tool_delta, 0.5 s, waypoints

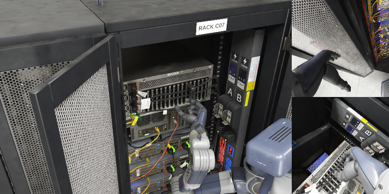R 126 556 912, -62 -15 77, 78 -26 57, 22, tips 15 21 124, 15 72 126, 6 43 74, -10 40 66, -22 39 60. L 8 825 469, 0 100 0, 92 0 -39, 96, tips 15 12 123, 21 -106 124, 4 -106 125, -13 -107 122, -28 -104 102. Camera 2252, -1 50 87, 100 3 0

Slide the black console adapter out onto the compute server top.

R489569515478470520501t500501501i500499500m500500500r500500500l500501500 L500500500
